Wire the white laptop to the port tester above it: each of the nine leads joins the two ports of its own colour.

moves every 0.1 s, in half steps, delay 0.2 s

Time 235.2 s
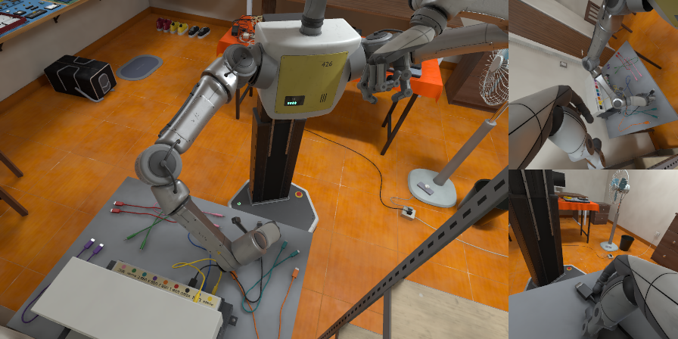C549 R511728373477590537587503548014t516529622i518572623m507546580r489544571e441635370 L571587378510586451599492508017t516472622i517426624m507453580r489457571e672563425

Ri500501502
Rt500501501 L495500506t500501501i500499500
Rt501504500i500497501 L465508528498504499500
Rt501504500i500496501 L432522548494506499500
Rt501505500 L412540539489508499500
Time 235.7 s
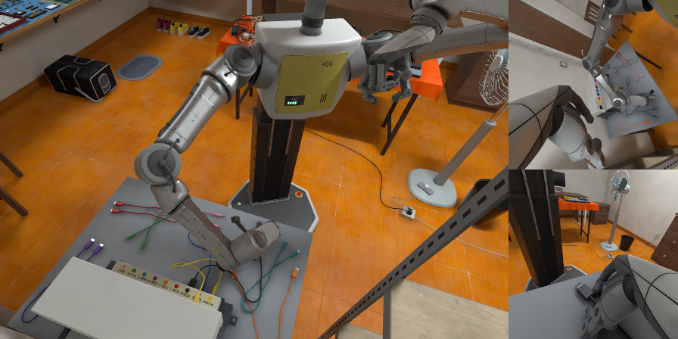C549 R511728373477590537588503548013t516529622i518572623m507546580r489544571e440635371 L571587378510586451599492508017t516473622i517426624m507453580r489457571e672563425

Rt501504501i500496501 L410558509487510499500
R497502503t501504501i500496501 L425580466484514497500
Rt501505500i500496501 L445596428481516498500
R499496502t501505500i500496500 L460610409479518497500
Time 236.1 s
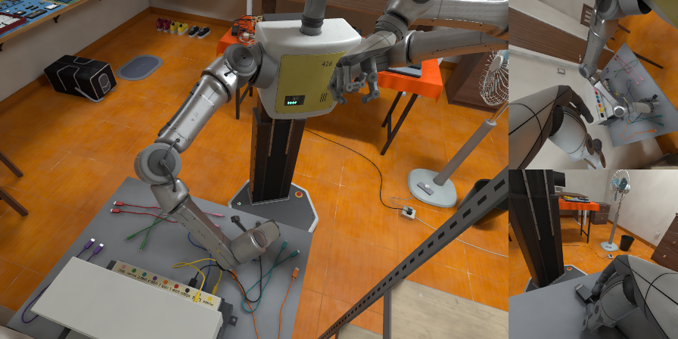C549 R511728374477590537587503548006t517535622i518567623m507546580r489544571e440635371 L555595384509583445600491503018t516473623i517425624m507453580r489457571e662561414

R499488502t501505500i500501500 L466618407478518496500
R501476503t501505500i500501500 L458626424476520495500
R499464502t501505500 L447632447474520495500
R492450494500510500500t501505500 L434636476472520494500
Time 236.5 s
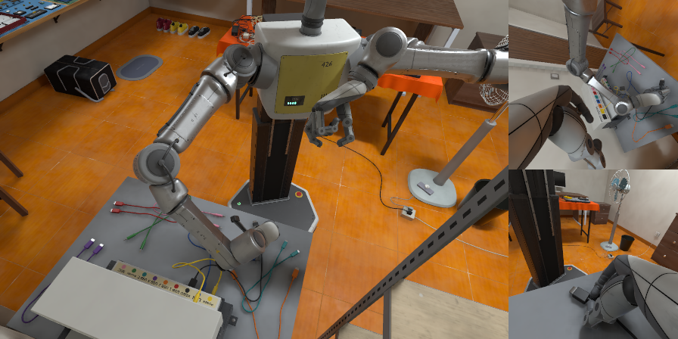C549 R510728374476590537587503548000t518540622i519564624m507546579r489544571e440634371 L545616367504575434599488493018t516473623i517425624m507453580r489457571e654579398

R482436485500524500500t500504499i500496499 L423640495470522493500
R463424470500544500500t501511495i502487495m500500498r500500497 L415642512470524493500e425642466
R445418457500562500500t500500501i500498500m500500501r500499500 L415638518468524492500
R436416448500574500500t499498501i500498501m500501501r500500501 L427630511466524493500
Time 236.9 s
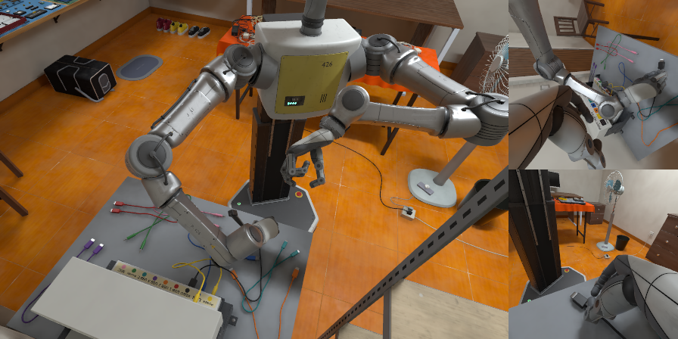C549 R509718372479590538591503542000t519546622i519565624m507547580r489544571e434628373 L531643359497562421596481481018t516473623i517425624m507453580r489457571e643607386

R436414448502576501500i500497501 L442622498465526495500
R439416450503574499500i501495500 L448610498463526494500
R446422455500568500500i501495500 L448596507462526496500
R456440467500554500500t501507497i501493496r500500499 L442576522461526498500
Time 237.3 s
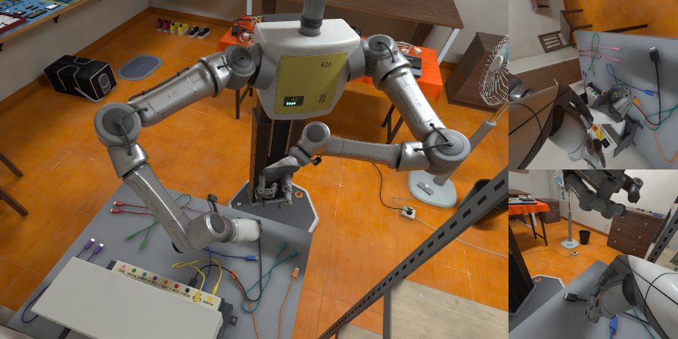C549 R497701362499590544600503495000t519546622i519561624m507547580r489544571e416614387 L514669360485543411591472471018t516473623i517425624m507453580r489457571e630633385

R471460478500536500500t500504499i500497498m500500496r500500497 L440558530461524498500
R487480490500518500500r500500497 L449538529465520499500
Rt500503499r500500497 L461524524469518501500
Rm500500497r500500497 L473510521475512502500
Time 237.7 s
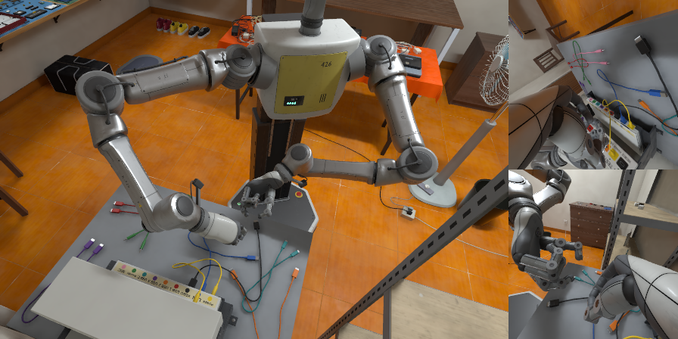C549 R489689355516590541591503458000t519546622i519558624m507547579r489544570e407604399 L501684363470519407585461465018t516473623i517425624m507453580r489457571e621652389

Rr500501497 L479502521482508501500
L489498515
Ri501498499 L497498507497502501500e496496498
Rt501502499
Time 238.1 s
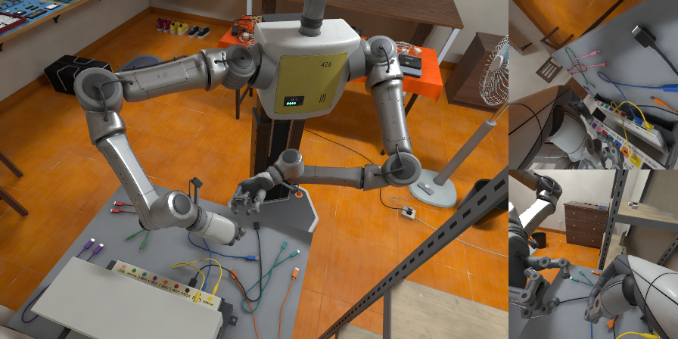C549 R488688354517590541589503455000t519546622i519559624m507547574r489544566e407604400 L494686368461502408582455465018t516473623i517425624m507453580r489457571e617660393

hold
hold
hold
hold
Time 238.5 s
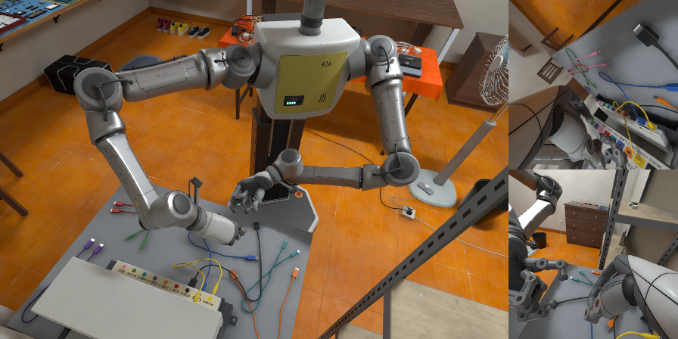C549 R488688354517590541589503455000t519546622i520559624m507547574r489545565e407604400 L493686368460500408582455465018t516473623i517425624m507453580r489457571e616659393

R503498503
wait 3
L505498509t500499500i500501500
L510498518
L514498533i500501500
L519498546
